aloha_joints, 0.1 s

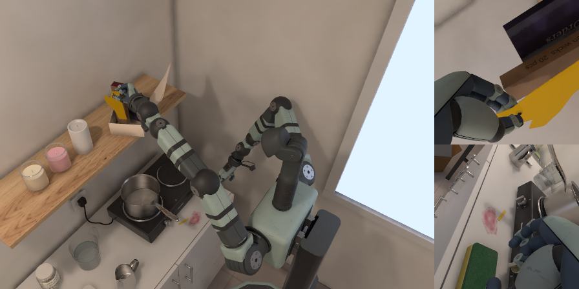R joints 129 39 -1 117 -14 -11 -98, 408 -233 945, 0 0 -100, 37 93 0, 28, tips 13 12 91, 13 67 91, 5 36 63, -8 34 56. L joints 149 -4 13 43 -6 -24 -73, 710 78 1554, 91 29 -31, -35 92 -16, 0, tips 13 -36 104, 20 -45 105, 6 -46 105, -8 -36 47. Torso joints 832. Camera -160 812 2466, 36 -59 -73, -84 -55 4
[2.595, -0.066, 0.228, 0.753, -0.108, -0.427, -1.279, 0.00, 0.013, -0.036, 0.104, 0.020, -0.045, 0.105, 0.006, -0.046, 0.105, -0.008, -0.036, 0.047, 2.247, 0.684, -0.026, 2.036, -0.253, -0.199, -1.716, 0.34, 0.013, 0.012, 0.091, 0.013, 0.067, 0.091, 0.005, 0.036, 0.063, -0.008, 0.034, 0.056, 0.832]

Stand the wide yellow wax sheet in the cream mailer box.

[2.652, -0.022, 0.268, 0.981, -0.087, -0.227, -1.336, 0.00, 0.015, -0.045, 0.100, 0.019, -0.041, 0.103, 0.005, -0.042, 0.103, -0.008, -0.035, 0.047, 2.247, 0.684, -0.025, 2.036, -0.253, -0.199, -1.716, 0.34, 0.013, 0.012, 0.091, 0.013, 0.067, 0.092, 0.005, 0.036, 0.063, -0.008, 0.034, 0.056, 0.832]
